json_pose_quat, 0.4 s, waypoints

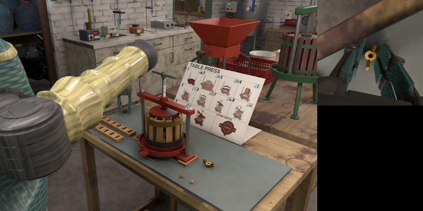R 884 233 34, 0 0 -100, 58 -82 0, 29. Base. Camera -211 -692 652, 77 50 -39, 55 -84 0
{"arm": {"position": [0.884, 0.233, 0.034], "rotation": [0.001, -0.953, -0.302, -0.001], "gripper": 0.029}, "base": [0.000, 0.000, 0.000]}

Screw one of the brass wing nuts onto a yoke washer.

{"arm": {"position": [0.884, 0.232, 0.035], "gripper": 0.000}}
